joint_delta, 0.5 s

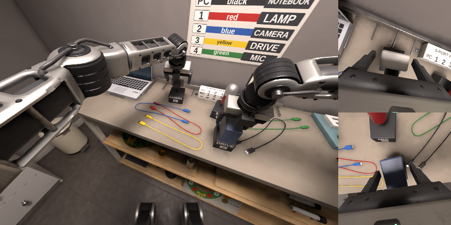R joints 115 58 -117 133 -99 78 92, 373 -222 108, 25 -8 -97, -31 -95 0, 80. L joints 93 -6 -97 42 -100 64 39, 649 -47 119, 46 -10 -88, -22 -97 0, 100. Torso joints 348. Base. Head 0 46. Camera 121 0 422, 70 0 -72, 0 -100 0

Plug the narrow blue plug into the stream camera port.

R523503520498536522487500 L522525503555501519527500 B500500500 E499500
